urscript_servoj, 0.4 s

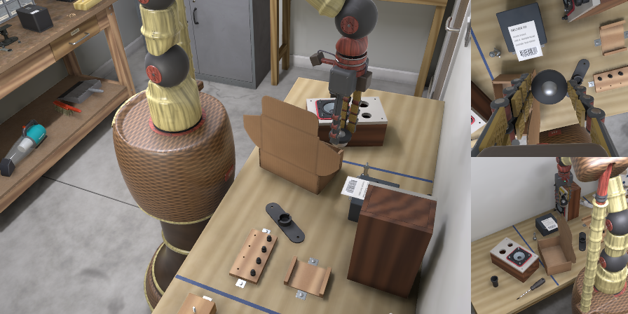R joints 7 3 24 94 -1 59 6, 558 -66 305, 0 -1 -100, -22 -98 1, 52. Torso joints 286. Base. Camera 692 -876 935, -35 66 -66, 91 41 -7
servoj([0.1219, 0.0556, 0.4163, 1.6356, -0.0129, 1.0312, 0.1051])
rq_move(155)
set_torso([0.286])
set_base([0.000, 0.000, 0.0000])

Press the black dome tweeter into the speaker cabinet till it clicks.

servoj([-0.0368, 0.0630, 0.4138, 1.6265, -0.0024, 1.0390, 0.2577])
rq_move(173)
set_base([0.000, 0.000, 0.0001])
